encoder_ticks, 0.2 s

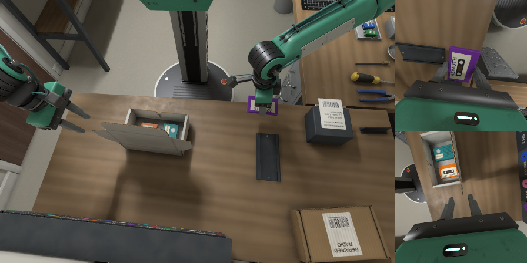R joints 108 44 -110 94 -64 70 -44, 629 -201 212, 0 31 -95, 100 -5 -2, 35. L joints 106 61 -118 123 83 -83 148, 472 327 110, 1 18 -98, -100 6 0, 63. Torso joints 629. Base. Camera 857 179 752, -38 -9 -92, -10 99 -5
3279,2554,799,3114,1315,2841,1547,35,3250,2741,711,3453,2994,1104,3737,63,629,0,0,2048

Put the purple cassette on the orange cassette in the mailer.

3279,2554,799,3113,1315,2841,1546,35,3242,2704,721,3450,2989,1114,3682,58,629,0,0,2048
